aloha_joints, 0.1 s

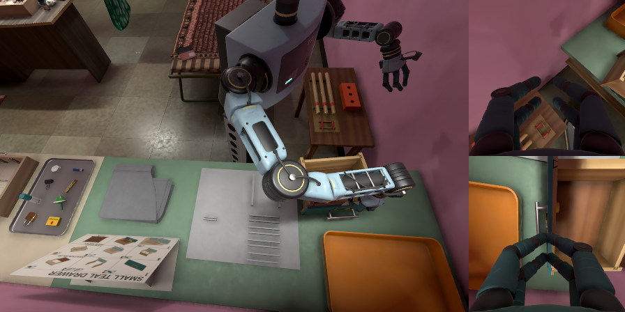R joints 75 30 -90 80 79 -81 -84, 522 -131 189, -1 0 -100, -70 71 1, 0, tips 18 -5 130, 19 5 131, -19 6 130, -19 -5 130. L joints -36 40 36 134 52 -67 92, 409 399 261, 64 -6 -76, -9 -100 0, 17, tips 19 17 131, 19 -17 131, -19 -17 131, -19 17 131. Torso joints 822. Base. Camera 368 -546 947, -35 32 -88, 75 66 -6
[-0.635, 0.692, 0.628, 2.331, 0.911, -1.172, 1.598, 0.15, 0.019, 0.017, 0.131, 0.019, -0.017, 0.131, -0.019, -0.017, 0.131, -0.019, 0.017, 0.131, 1.309, 0.521, -1.569, 1.397, 1.376, -1.407, -1.460, 0.00, 0.018, -0.005, 0.130, 0.019, 0.005, 0.131, -0.019, 0.006, 0.130, -0.019, -0.005, 0.130, 0.822, 0.000, 0.000, 0.000]

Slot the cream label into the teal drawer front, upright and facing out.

[-0.634, 0.692, 0.628, 2.331, 0.911, -1.172, 1.599, 0.15, 0.019, 0.017, 0.130, 0.019, -0.016, 0.131, -0.019, -0.017, 0.131, -0.019, 0.018, 0.131, 1.292, 0.508, -1.575, 1.374, 1.365, -1.387, -1.466, 0.00, 0.019, 0.018, 0.115, 0.019, -0.032, 0.101, -0.019, -0.028, 0.104, -0.019, 0.029, 0.103, 0.822, 0.000, 0.000, 0.000]
